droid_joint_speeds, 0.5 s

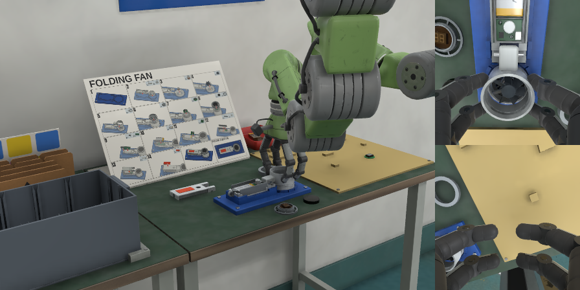R joints 11 -34 88 55 127 139 -122, 438 -270 905, 0 0 -100, -54 -84 0, 17, tips 18 -17 130, 18 17 130, -18 17 130, -18 -17 130. L joints -41 10 32 63 130 134 -22, 441 -110 832, 0 0 -100, 97 -22 0, 42, tips 19 29 146, 18 -29 146, -18 -29 146, -18 29 146. Torso joints 717. Base. Camera -369 913 1327, 68 -67 -31, -71 -70 -3

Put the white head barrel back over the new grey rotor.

[0.00, 0.00, 0.00, 0.00, 0.00, 0.00, 0.00, 0.86, 0.000, 0.000, 0.000, 0.000, 0.000, 0.000, 0.000, 0.000, 0.000, 0.000, 0.000, 0.000, 0.00, 0.01, -0.03, 0.00, 0.03, -0.04, 0.02, 0.78, 0.000, 0.000, 0.000, 0.000, 0.000, 0.000, 0.000, 0.000, 0.000, 0.000, 0.000, 0.000, 0.000, 0.000, 0.000, 0.000]
